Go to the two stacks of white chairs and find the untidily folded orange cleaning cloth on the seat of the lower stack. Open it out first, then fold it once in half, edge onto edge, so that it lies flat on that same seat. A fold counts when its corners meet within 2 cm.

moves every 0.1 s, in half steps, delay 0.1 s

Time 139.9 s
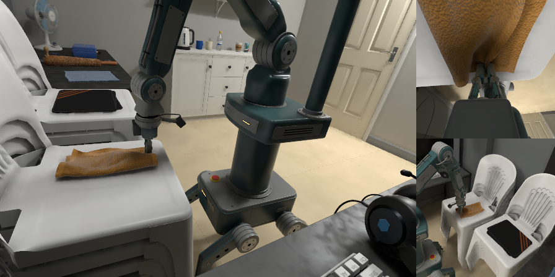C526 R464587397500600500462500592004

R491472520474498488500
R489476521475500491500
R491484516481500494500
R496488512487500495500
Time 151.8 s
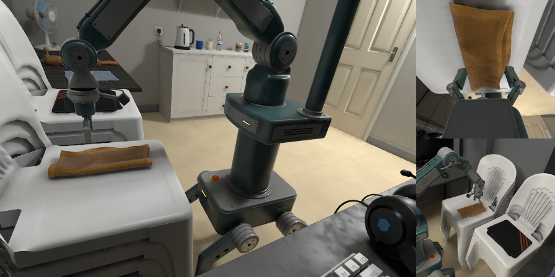C526 R431571387499600500462500593065

R581454535501500498504
R574458531
R566462529
R549472522
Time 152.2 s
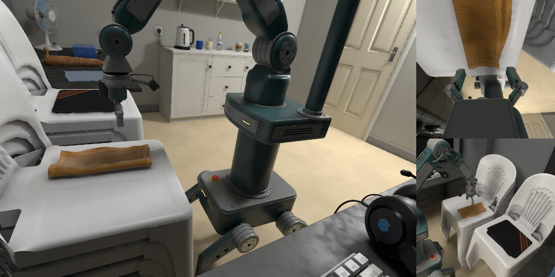C526 R450561395500600500462500593069

R533480515
R519488508
hold
hold
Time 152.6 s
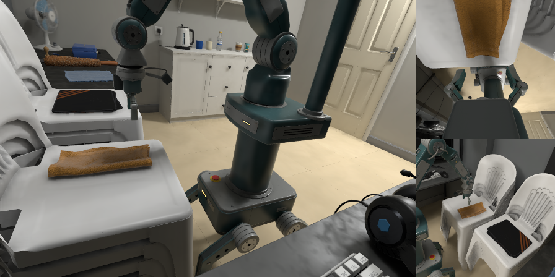C526 R454558397500600500462500593069

hold
hold
R501498503
hold
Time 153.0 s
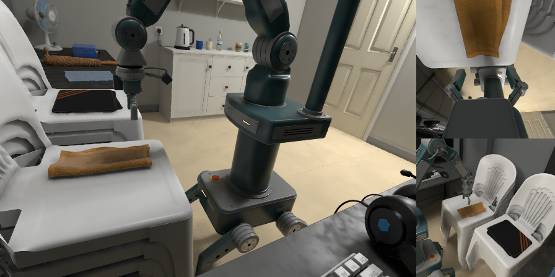C526 R454559397500600500462500593069

hold
hold
hold
hold
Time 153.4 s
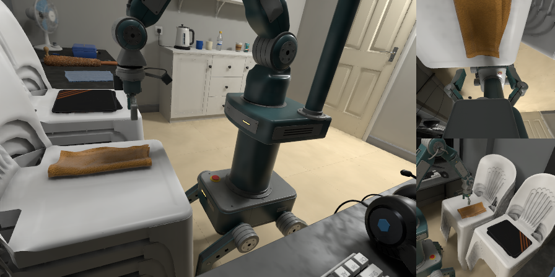C526 R454559397500600500462500593069

done
